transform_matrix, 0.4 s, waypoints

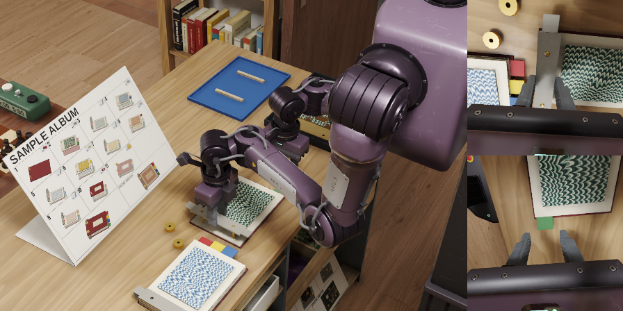R 377 -70 70, 0 0 -100, 100 0 0, 45. L 432 138 55, -1 0 -100, 0 -100 0, 29. Base. Camera -227 1034 1204, 43 -63 -65, -83 -56 0
right matrix: -0.003 1.000 -0.005 0.377 1.000 0.003 0.000 -0.070 0.000 -0.005 -1.000 0.070; gripper: 0.045
left matrix: 1.000 0.002 -0.005 0.432 0.002 -1.000 0.001 0.138 -0.005 -0.001 -1.000 0.055; gripper: 0.029
base: 0.000 0.000 0.000

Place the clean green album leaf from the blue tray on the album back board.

right matrix: -0.003 1.000 -0.004 0.377 1.000 0.003 0.000 -0.070 0.000 -0.004 -1.000 0.070
left matrix: 1.000 0.002 -0.005 0.433 0.002 -1.000 0.001 0.138 -0.005 -0.001 -1.000 0.046; gripper: 0.000
